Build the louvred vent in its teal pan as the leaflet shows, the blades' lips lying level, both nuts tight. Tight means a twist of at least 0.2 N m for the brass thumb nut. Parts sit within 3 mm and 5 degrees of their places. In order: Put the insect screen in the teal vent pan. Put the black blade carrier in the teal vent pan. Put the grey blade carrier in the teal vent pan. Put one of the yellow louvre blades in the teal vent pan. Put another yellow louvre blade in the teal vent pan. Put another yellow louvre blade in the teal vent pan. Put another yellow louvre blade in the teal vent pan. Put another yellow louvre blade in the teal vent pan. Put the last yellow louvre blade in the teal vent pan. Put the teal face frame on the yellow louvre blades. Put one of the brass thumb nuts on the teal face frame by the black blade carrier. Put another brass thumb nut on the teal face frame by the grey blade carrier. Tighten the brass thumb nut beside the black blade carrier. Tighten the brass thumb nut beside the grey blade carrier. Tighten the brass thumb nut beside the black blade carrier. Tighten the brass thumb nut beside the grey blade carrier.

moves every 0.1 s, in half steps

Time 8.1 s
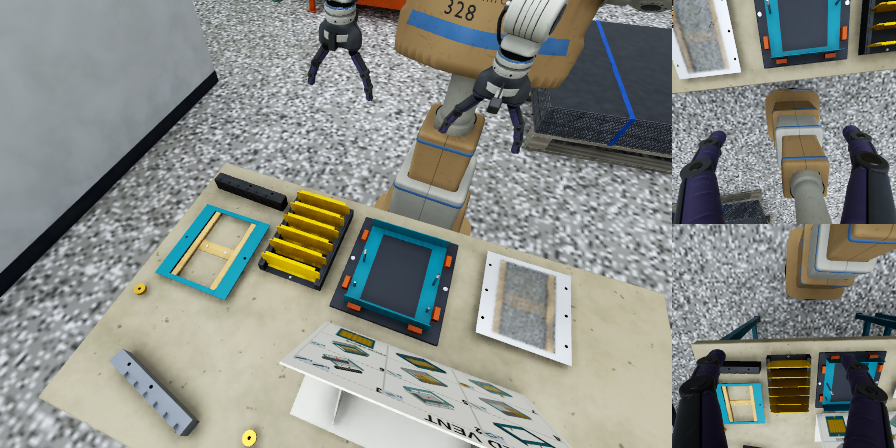C555 R502616423500600500591500458126t500426646i500574647e470533464 L574619384500600500409500542126t500575646i500426647e625524382

R504498502 L504498502
R502496501
R497494503499500502500
R489492504498502504500
R480490506498502504500e498490514
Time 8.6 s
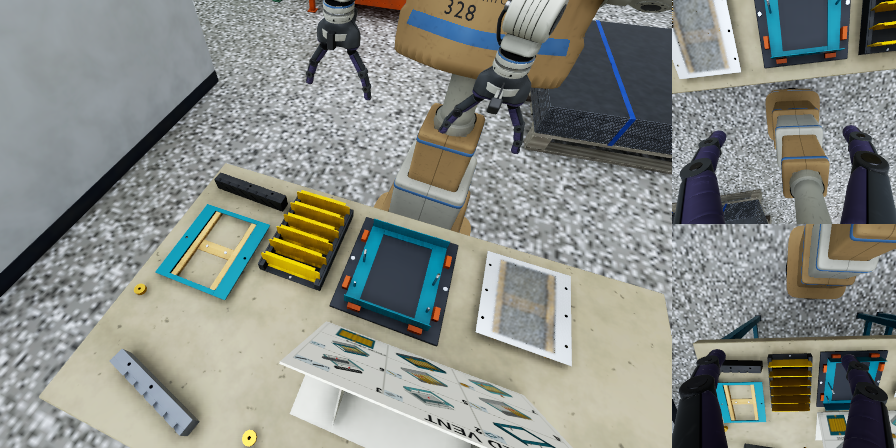C555 R500615424499600500590501457126t500426646i500574647e469533465 L574619384500600500409500542126t500575646i500426647e625524382

R467488509498504505500e499486522
R457484511499506508500e498484528
R451482515499506508500e498482534
R444478521496506509500e496482542
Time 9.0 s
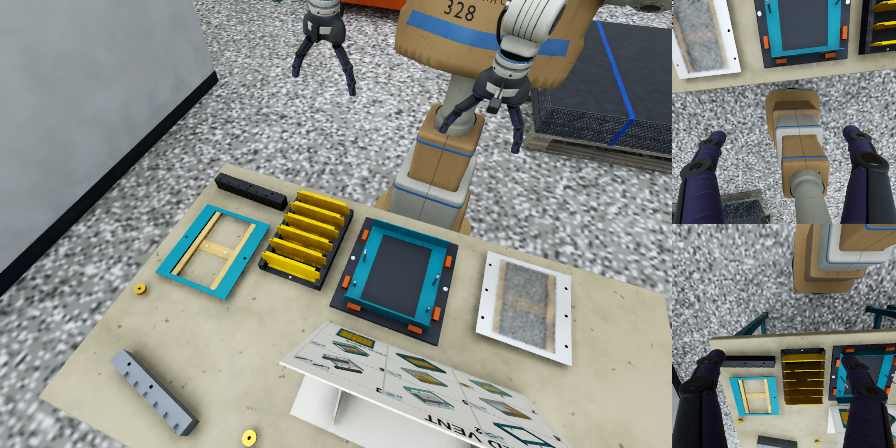C555 R491613426495600498589504454126t500426646i500574647e469530472 L574619384500600500409500542126t500575646i500426647e625524382

R440476526496508509500e496482549
R438476531497508507500e498484554
R435476536495508506500e499486561
R433476542495510506500e498490567
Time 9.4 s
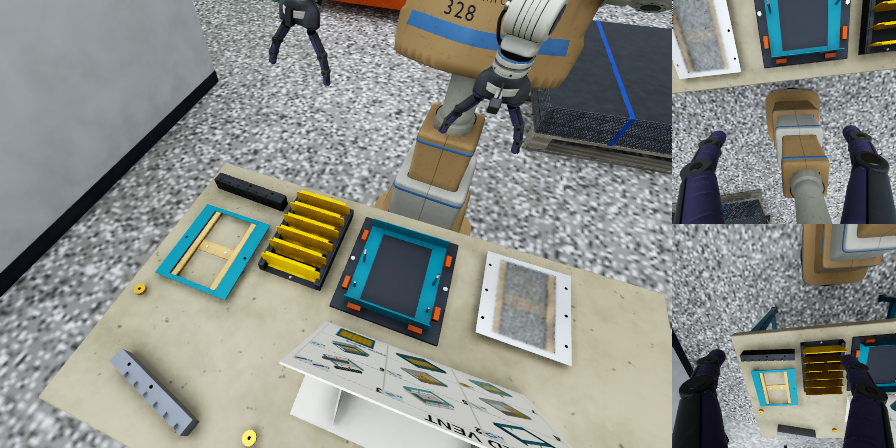C555 R479609431491599496586506450126t500426646i500574647e467526485 L574619384500600500409500542126t500575646i500426647e625524382

R437480548494510504500e496496571
R441484552493508501500e497504573
R451492555493506497500e499512574
R458500554492504494500e497524573
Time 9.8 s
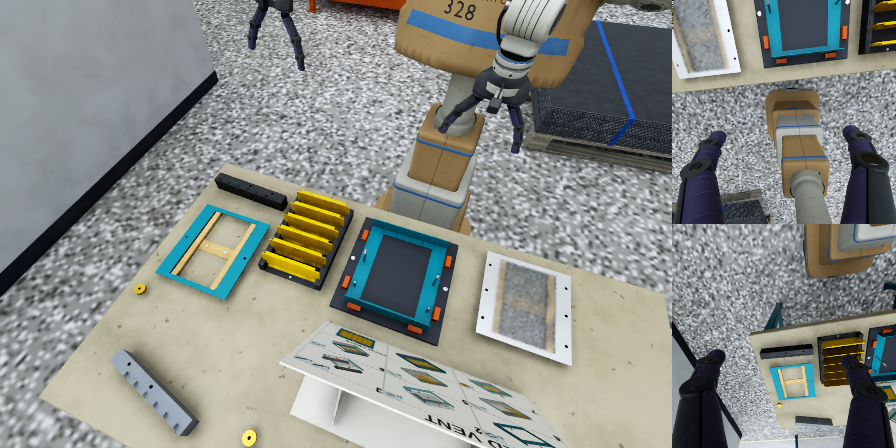C555 R463606442491599490583502444126t500426646i500574647e467528502 L574619384500600500409500542126t500575646i500426647e625524382

R471510550491502491500e498530567
R482520545490498489500e496540562
R492528536489494486500e494550557
R505536524487490485500e492558547
